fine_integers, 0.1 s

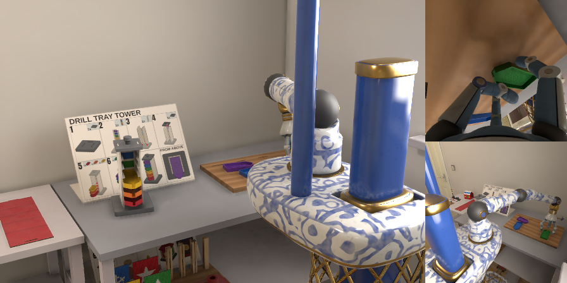R 534 -318 33, -30 2 -95, -95 3 30, 66, tips 0 28 103, 41 24 147, -41 24 147. Base. Camera -951 909 688, 83 -47 -29, -50 -87 -2
53352,-31758,3255,20227,-20987,-3280,6579,0,2834,10267,4076,2357,14692,-4094,2361,14705,0,0,0

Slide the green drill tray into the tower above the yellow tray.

53376,-31781,2919,20238,-21000,-3245,6562,0,2844,10194,4042,2346,14689,-4126,2321,14712,11,-14,-2
